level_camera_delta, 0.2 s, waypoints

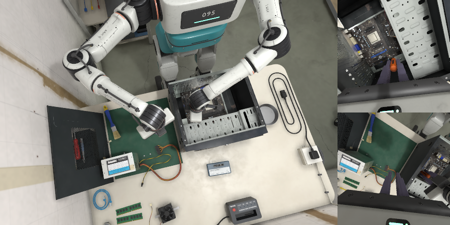R -51 819 115, 0 100 0, 83 0 56, 16. L 107 948 208, 0 100 0, -4 0 -100, 20. Base. Camera 1802, -1 97 22, 100 1 0

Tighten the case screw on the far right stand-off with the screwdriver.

R500500500500500500500 L500501500500557500480 B500500500
